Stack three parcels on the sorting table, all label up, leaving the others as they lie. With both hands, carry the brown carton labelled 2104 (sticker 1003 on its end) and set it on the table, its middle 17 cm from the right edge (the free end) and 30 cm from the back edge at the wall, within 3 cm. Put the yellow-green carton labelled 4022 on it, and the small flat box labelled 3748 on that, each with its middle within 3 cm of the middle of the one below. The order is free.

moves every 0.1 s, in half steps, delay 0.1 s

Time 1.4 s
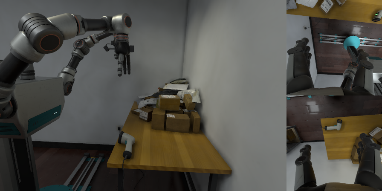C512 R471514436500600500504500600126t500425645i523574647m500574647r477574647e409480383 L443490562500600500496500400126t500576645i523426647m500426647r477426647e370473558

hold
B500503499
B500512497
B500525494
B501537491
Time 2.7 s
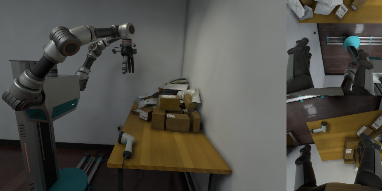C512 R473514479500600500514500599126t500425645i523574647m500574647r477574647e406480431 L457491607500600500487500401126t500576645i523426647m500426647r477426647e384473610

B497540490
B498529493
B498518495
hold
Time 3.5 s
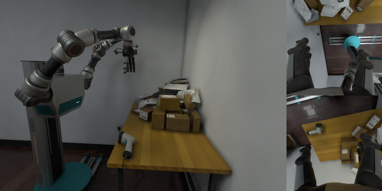C512 R473514488500600500516500599126t500425645i523574647m500574647r477574647e405480443 L461490616500600500484500401126t500576645i523426647m500426647r477426647e388473622

hold
hold
hold
R499502498
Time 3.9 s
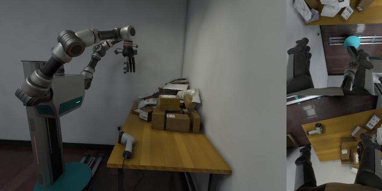C512 R473514489500600500516500599126t500425645i523574647m500574647r477574647e405480443 L461490617500600500484500401126t500576645i523426647m500426647r477426647e388473622

R500512500e500512500 L500512500e500512500
R501524502e501526502 L501526502e500526500
R501532502e501534502 L501532502e502532499
R500526500e498526501 L500526500e500526500
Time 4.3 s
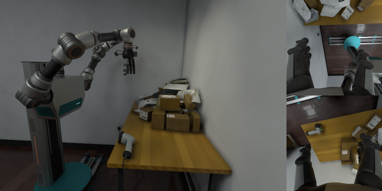C512 R473519489500600500516500599126t500425645i523574647m500574647r477574647e405485443 L461495617500600500484500401126t500576645i523426647m500426647r477426647e388477622

Re498512501 L499512498e500514500
hold
R500500500
hold
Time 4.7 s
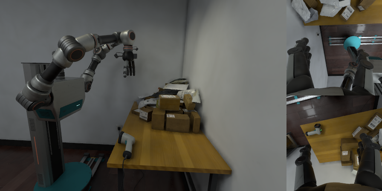C512 R473520489500600500516500599126t500425645i523574647m500574647r477574647e405486443 L460497617500600500484500401126t500576645i523426647m500426647r477426647e388479622

hold
Lt500499500
Lt500482507i500508504m500508504r500508504
Lt500449511i500530510m500530510r500530510
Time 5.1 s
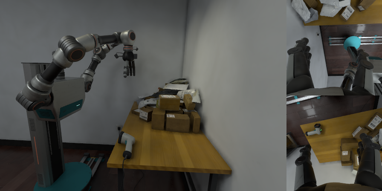C512 R473520489500600500516500599126t500425645i523574647m500574647r477574647e405486443 L461497617500600500484500401126t500573646i523427647m500427647r477427647e388479622

Lt500418502i500552510m500552510r500552510
Lt500400479i500551506m500551506r500551506
Li500534501m500534501r500534501
hold
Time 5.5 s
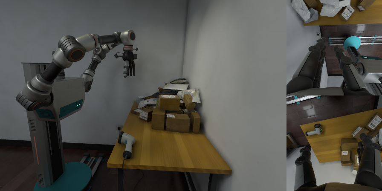C512 R473520489500600500516500599126t500425645i523574647m500574647r477574647e405486443 L461497617500600500484500401000t500485646i523479657m500474658r477479657e388479622

Lt500477485i500512498m500512499r500512498
Lt500483487m500516499
Rt500501500 Lt500487489m500516499
Rt500512505i500492504m500492504r500492504
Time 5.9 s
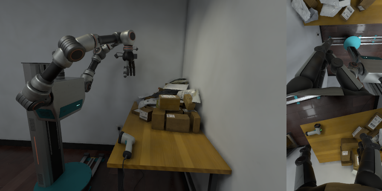C512 R473520489500600500516500599126t500425645i523574647m500574647r477574647e405486443 L461497617500600500484500401000t500479643i523490656m500467658r477490656e388479622

Rt500546511i500474509m500474509r500474509 Lt500485487
Rt500578504i500451510m500451510r500451510 Lt500483485
Rt500599483i500451506m500451506r500451506 Lt500484485m500513499
Rt500581474i500458500m500458500r500458500 Lt500484485m500514499
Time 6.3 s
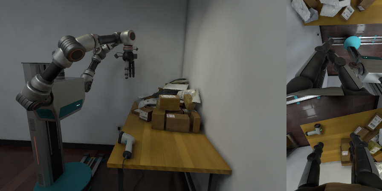C512 R473520489500600500516500599027t500489654i523534657m500534657r477534657e405486443 L461497617500600500484500401000t500479642i523490655m500467658r477490655e388479622

Lt500486486m500513500
Lt500487486
Rt500517487m500481498 Lt500486486m500515500
Rt500516487i500498500m500479499r500498500 L502500499t500488488m500514500
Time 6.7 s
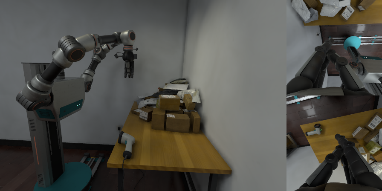C512 R473520489500600500516500599000t500522643i523510655m500532658r477510655e405486443 L461497617500600500484500401000t500479640i523490655m500466658r477490655e388479622

R508502502504508500500t500515487m500480499 L510504494498500497500t500486486m500512500
R517504504509518499500t500517485m500482499 L520508487495500496500m500511500
R524506504513526499500t500518484m500480498 L531514478493500493500t500487487m500510500
R532508506517532496500t500519483m500481498 L541518471491500489500t500486487m500510500
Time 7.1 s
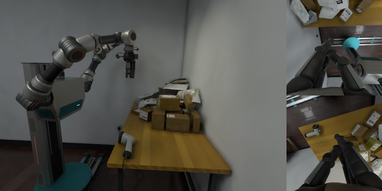C512 R476521490501600506528494596000t500519643i523509655m500531658r477509655e407488443 L465499614503600497484497401000t500480640i523490655m500467658r477490655e390480623

R540508507521542496500t500518483m500482499 L550520466487502487500t500487488m500509500
R546510509526550496500t500519481m500483499 L558524461486502485500
R550512508527552494500t500516483m500487499 L565528454483502485500e533524515
R550512508529554493500t500514485m500482499e512516464 L570532450482502483500t500488489m500508499e535530518
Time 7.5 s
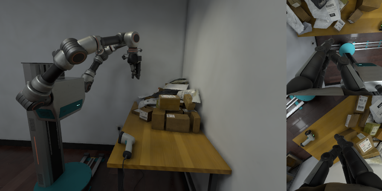C512 R486523492509597522559477577000t500519642i523509655m500532658r477509655e409490440 L478504605513598487482489402000t500480640i523490655m500467658r477490655e396483624

R551512510530554495500t500515484m500490500e514520458 L573534451481502481500m500508499
R551512510530554495500t500515484m500485499 L572534449481500481500m500509499
R551514510530554495500t500514485m500486499 L570536450483500480500t500487490m500509498e536534515
R551516513531554497500m500486499 L570538450484502482500m500507498e539540516
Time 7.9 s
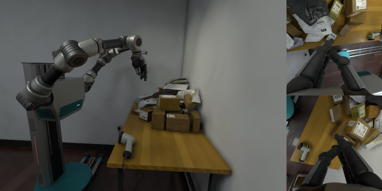C512 R498526495524590536584462540000t500518641i523509655m500530658r477509655e411493434 L494511593526593474479479404000t500481641i523491655m500468658r477491655e404489626

R554518513533552500500m500487499 L571540452484502482500t500486489m500506498
R557522511536552501500t500513487m500488499 L571542452484500482500t500489491m500509498
R557526511537550502500t500515486e514522481 L569544451484500482500t500489490m500511499
R557526511538548504500t500515487e517524486 L569546451484502482500t500493493
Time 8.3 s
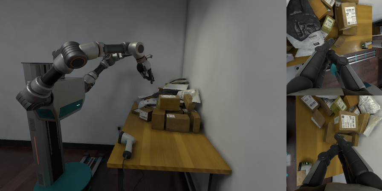C512 R511531498539580546591460494000t500518640i523509655m500529658r477509655e413497432 L510521582537586464475471408000t500476637i523491655m500468656r477491655e412496627

R558530513542546506500e516520495 L570548453485502484500t500491492
R560534516545544507500e520528494 L568550454486500485500t500493493m500510500
R562536515546542509500t500514488e525538494 L567550453486500485500t500492492
R562538512549538509500 L565552454486500485500t500493493
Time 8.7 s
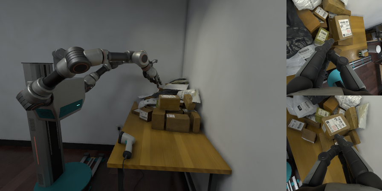C512 R524537501551567555584476452000t500518640i523509655m500529658r477509655e418503431 L525531572545577455471465411000t500477637i523491655m500467657r477491655e421503625

R562540512549536509500 L563548457486500485500t500491491
R559540515546534509500m500491499e528544506 L558544461489500486500m500511500
R555536515543532508500t500513489m500488498 L551542465490500488500t500492493m500510500
R548532512540528507500t500511491m500490498 L543536468491502489500t500492493
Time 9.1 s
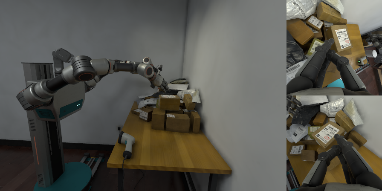C512 R538546504561551561569503428000t500519639i523509655m500529658r477509655e424513433 L538541563551568448467460414000t500477637i523491655m500467657r477491655e430511622

R540528510535524506500t500511491m500488498 L538530474491500489500t500491492
R536524508529522505500t500512490m500487499 L534528479492500491500t500492493m500510499
R529518508524518504500t500510491m500488499e512524516 L528522480493500493500t500491492
R520514506515512502500t500512490m500485499 L521518484497500495500m500510499
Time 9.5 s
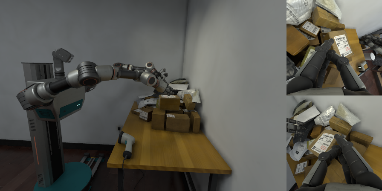C512 R546551507569540561556524421000t500521638i523509655m500530657r477509655e428519437 L546547558555562444464457417000t500477637i523491655m500468657r477491655e436518619

R511508502510506501500t500510491m500486499 L511508491498500497500t500493494m500511499
Rt500511490 Lt500492493
Rt500510491m500487500 Lm500509499
Rt500511490 Lt500491492m500510500
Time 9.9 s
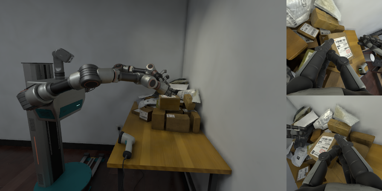C512 R547552507570538561554528420000t500521638i523509655m500531658r477509655e428521438 L548548556556561444463457417000t500477637i523491655m500468656r477491655e437519618

R501504502t500510491m500486499 L500504500m500511499
R500520504t500511490m500485498 L501518497m500510500
R497538507t500510491 L500536496m500511499
R495556510t500512490m500488498 L496556493t500489490m500510500
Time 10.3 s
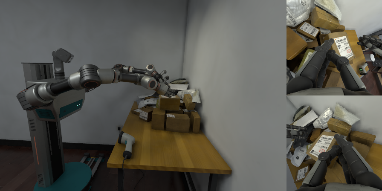C512 R547556508570538561554528420000t500520638i523509655m500530657r477509655e429522438 L547552556556561444463457417000t500477637i523491655m500467657r477491655e437520619

R495568515t500510492m500488498 L496570490t500493493m500510499
R496568517497502499500t500511491m500486498 L497566488
R496558517t500509492m500484498 L496558486t500492493m500511499
R497538521500500500500t500510491m500487499 L495540482m500511499
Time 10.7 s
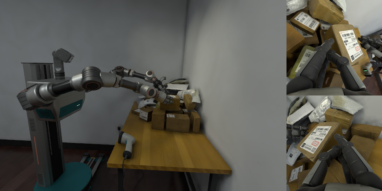C512 R546570511571538560553527420000t500522638i523509655m500530657r477509655e430524442 L547566553556561444463457417000t500476637i523491655m500468656r477491655e438526621

R500524522t500509492m500483498 L498524478m500510499
Rt500510491m500487500 L500512486t500493494
R499504503t500510490m500483499 Lt500492493
Rt500508492m500487499 L500500500t500494494
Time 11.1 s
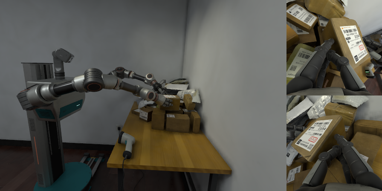C512 R546573514570538560553527420000t500522638i523509655m500531657r477509655e431526445 L547570550556561444463457417000t500476637i523491655m500468656r477491655e439527620

Rt500510491 Lt500493494
R501500502t500509492 Lt500492492m500510500
R500500504t500511491m500486498 L500502496
R500500507t500510492 L500502493t500493494
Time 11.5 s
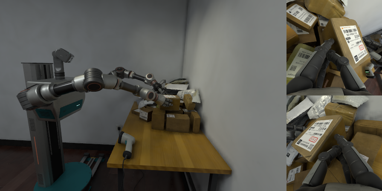C512 R546573515570538560553527420000t500521638i523509655m500530657r477509655e431526446 L547570550556561444463457417000t500476636i523491655m500467656r477490655e439527620

R501498509t500511492m500485498 L499500491t500493493
R501498509t500510491m500487499 L499500491t500492493
R500500507t500508493m500484498 L499500491m500512499
R500500507t500509491m500487499 L500502493t500493494m500510499
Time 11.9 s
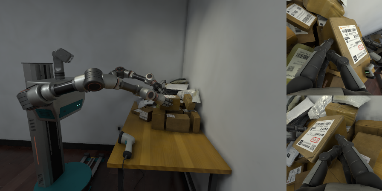C512 R546573516571538560553527420000t500522637i523512656m500531657r477512656e431526447 L546570549556561444463457417000t500476637i523488656m500467657r477488656e439526619

R501500509t500508492i500497499m500483498r500497499 L502502492i500504499r500504499
R501498509t500509492i500496499m500487499r500496499 L501500490t500492493m500512499
R501488509t500510491i500494499m500484498r500494499 L501490490i500506499m500511499r500505499
R499474510t500510492m500487499 L499474491t500490491m500512498r500506499
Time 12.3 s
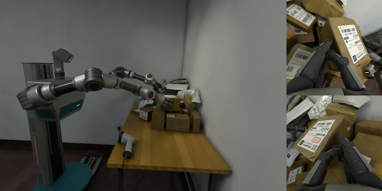C512 R546572516571539559553527420000t500522637i523515657m500530657r477515657e430525448 L547569548556561444464458417000t500476636i523486656m500468656r477486656e439526619

R490458514i500491498m500484497r500491498 L490460495t500493494i500508498m500510499r500508498
R477450519t500511491i500491498m500487498r500491498 L477452501t500492494r500510498
R465460527t500512490m500483497r500490498 L464462506i500512497r500511498
R458476531t500510491i500489497m500484498r500488497 L458476512t500494494r500512497
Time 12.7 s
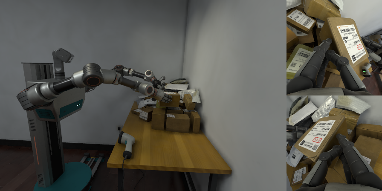C512 R542564518571538559553527419000t500524637i523515657m500531656r477516657e427516450 L542561550557561444464458417000t500475636i523485657m500467656r477485657e435520621

R462486529t500507493i500488497m500488500r500487497 L463486512t500493493m500511500r500513497
R470490524t500508492i500486497r500485497 L469490508i500513497r500513496
R483494518t500507493i500487497r500485496 L483494499t500494494i500513497m500511500r500512497
Rt500509492i500485496m500486499 Lt500492493i500514497r500513497
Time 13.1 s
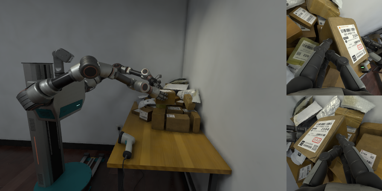C512 R536562521571539559552527419000t500523637i523514656m500532657r477514657e422509454 L536559554557561445464458417000t500475636i523487656m500467656r477487656e430518627

R498500511i500486496m500485498r500483495 L498500489t500490491i500515496r500514496
Ri500486496m500487499 Lt500493494i500516496m500511499
R496496512t500508493i500486496m500485498r500484495 Lt500493494i500515496m500513498r500514496
Rt500509493m500484498 Li500516496m500511499r500515496
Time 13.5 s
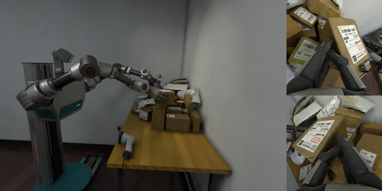C512 R536562521571539559552527419000t500523637i523511656m500531657r477511656e422508454 L536559554557561445464458417000t500475636i523488656m500467656r477488656e430518627

Rt500508494i500485496m500484497r500484495 Lt500494495m500511499
Rt500509492m500488499 L499498487t500493494r500516495
R499498513t500508493i500486495r500484495 Li500517495
Lt500491492m500511499r500516495
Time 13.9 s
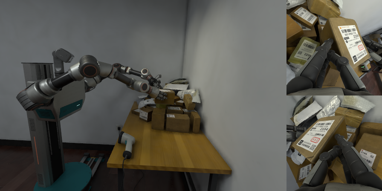C512 R536562521571539559552527419000t500524637i523510656m500532656r477510656e422508454 L536559554557561445464458417000t500475636i523489656m500467656r477489656e430518627

Rt500508492i500486495m500483498 Lt500493494i500516495 B500500499
Rt500507494i500485495m500486499r500484495 Lt500493495i500515495r500515495 B500500497
Ri500484495m500487499 Lt500494496i500514495 B500499494
Rt500509493m500483497 Lt500493495i500514495 B500499491
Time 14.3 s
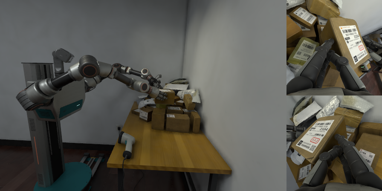C512 R536562519572539558551527419000t500523637i523510655m500532656r477510655e422508453 L537559553556561444464458417000t500475636i523491655m500467656r477491655e431518626

Rm500486498r500483495 Lt500493494i500514495r500515496 B500499489
Rt500507494i500483495m500487499 Lt500494494 B500500487
Rt500507493 B500499485
Rt500508492m500487500 Lt500494494i500515495m500511500r500515495 B500499484
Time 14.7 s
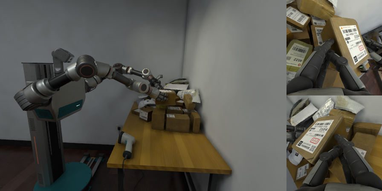C512 R536562511574539555548527417000t500524637i523509655m500532656r477510656e419508449 L538559544554561442460458418000t500475636i523490655m500467656r477491656e435517622

Rt500506494 Li500516495r500514496 B500499484
Rt500507494i500485495m500483498 Lt500494494 B500499484
Rt500508493m500484498 Lm500514499r500514495 B500499485
Rm500487498 Lm500512499r500514496 B500500485
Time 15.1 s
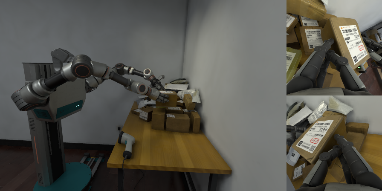C512 R536562500577539551544527414000t500523637i523509655m500531656r477509656e416508444 L539559533551561440456458420000t500475636i523490655m500466656r477490656e441517616

Rt500507494m500487499 B501500486
Rt500508492i500485496 Lr500515495 B500499488
Rt500508493m500487500 Lt500493494r500515495 B500499490
Rt500510490i500485496m500487499 Lt500494496m500511499 B501500492
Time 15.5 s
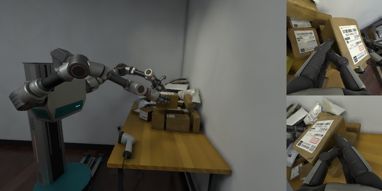C512 R535562492578539548541527413000t500524636i523509656m500532657r477509656e413508441 L540559525548561438453458422000t500475636i523490655m500467656r477491655e445517612

Rt500507494i500485495m500484498r500483494 Lt500494495 B500500495
Rt500508494i500483494m500486498 Lt500493495 B499500497
Rm500484497 Lt500493494
Rt500507494i500487496m500487499 Li500517495 B501500497
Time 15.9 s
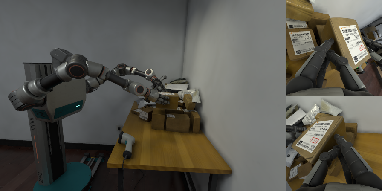C512 R535562490579539548540527412000t500524637i523508655m500532656r477508655e412508440 L540559523548561437452458423000t500475636i523490655m500467656r477490655e446517611

Rt500508493i500487496r500485495 B501499495
Rt500506494i500488496 Lr500515495 B500499492
B500499489
Rt500506495r500485495 B500499487
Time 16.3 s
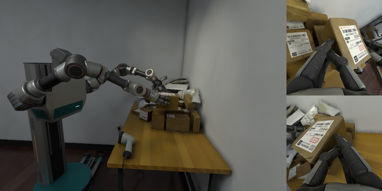C512 R534562485580539546537527411000t500524636i523509655m500532656r477509655e411508438 L540559518546561436451458424000t500475636i523491656m500467656r477491655e448517607

Rm500482497 B500500486
Rt500508493m500486498 B500500485
Rt500508493m500487499 Lt500494495 B500499484
Rt500510491 B500499484
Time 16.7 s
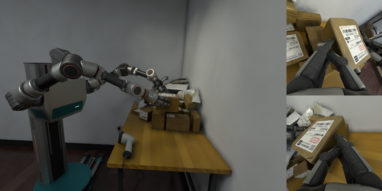C512 R533562475582539542533527410000t500524636i523509655m500532656r477509655e407508434 L541559508543561434447458426000t500475636i523491656m500467656r477491655e452517602

Rt500507493r500485495 Lm500511499 B501499484
Rt500508493 Lr500514496 B501499485
Rt500506495 B500499486
Rt500507494r500485496 Lt500494494 B500500487
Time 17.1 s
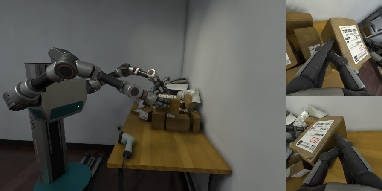C512 R531562465584539538529527408000t500524636i523509655m500532656r477509655e404508430 L540559498540561432444458429000t500475636i523491656m500467656r477491655e457517596

B500500489
Lm500511500 B500499492
Rt500507495r500485496 B500499494
Rt500508494m500487498r500486496 Li500516495
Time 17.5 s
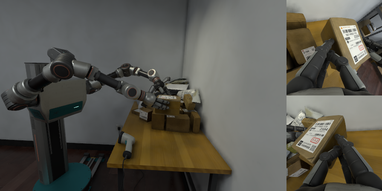C512 R530562460585539536526527407000t500524636i523510656m500532656r477510656e401508428 L540559492538561431442458430000t500475636i523491656m500466656r477491655e459517592

Rr500487496 B500500499
Rt500510491i500485495r500486496 Lm500514498 B500500498
Rt500506494m500486499 Lt500493494m500512499 B500500495
Rt500506494r500485495 Lt500495496 B500500492
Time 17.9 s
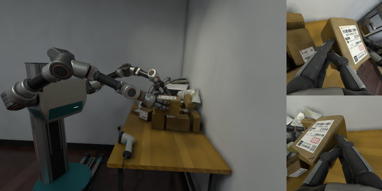C512 R529562458585539535526527407000t500526636i523510656m500533656r477511656e400508428 L540559490538561430441458431000t500475636i523491655m500467656r477491655e459518591

Ri500484495 Lt500493494m500511499r500514496 B500500490
Lt500495496i500515495 B501499488
Rt500506495i500484495r500484494 Lt500493494 B501499486
Rr500483494 Lt500495496r500513496 B500499485
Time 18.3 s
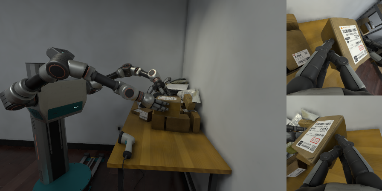C512 R527562451587539532522527406000t500525636i523510655m500533656r477510656e398508425 L539559482535561429439458433000t500475636i523491655m500467656r477491656e462517586

Rt500507494 B500499484
Rt500506495i500484495r500482494 Lt500495495 B500500484
Rt500507493 Lm500511500 B500500484
Rt500505495i500484495r500482494 B501499485
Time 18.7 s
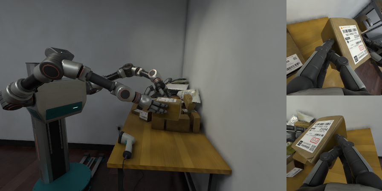C512 R524562441588539527518527405000t500525636i523510655m500533656r477510655e393508422 L537559472531561428435458436000t500475636i523491655m500467656r477491656e466517579

Rt500506495i500484495r500481494 B501499486
Ri500484495 Lm500511499 B500499487
Rt500508493 Lr500513496 B500500489
Rt500510491r500483494 Lm500513498 B500500491
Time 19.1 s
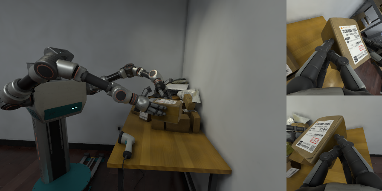C512 R521562433589539524514527405000t500525636i523509655m500532656r477509655e390508419 L535559463529561426433458439000t500475636i523491656m500467656r477491656e469517574

Rt500506494m500487500 Lm500511499 B500500493
Rt500506494 Lr500513495
Rt500505495m500486499 Li500515494 B500499498
Rt500507494i500486496m500483498 B500499496
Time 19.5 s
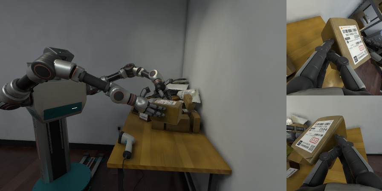C512 R520562430589539523512527404000t500524636i523508655m500533657r477508655e388508418 L535559461527561426432458440000t500475636i523491655m500467656r477491655e470517572

Rt500508493m500486498 Lr500514495 B501500492
Rm500483497 Li500517494r500515495 B500500492
Rm500487498
Rt500510491i500486496m500487499r500483495 Lt500494496r500515495
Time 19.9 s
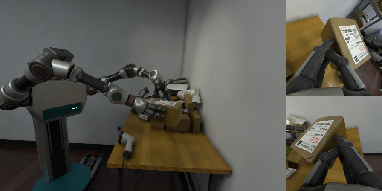C512 R518562426590539521511527404000t500524636i523508655m500532656r477508655e386508417 L534559456526562426431458441000t500475636i523491655m500467656r477491655e471517569

Rt500507494i500487496
Ri500487496r500484495 Lt500492494
Rt500507494i500488496 Lt500495495
Rt500505496 Lt500495495
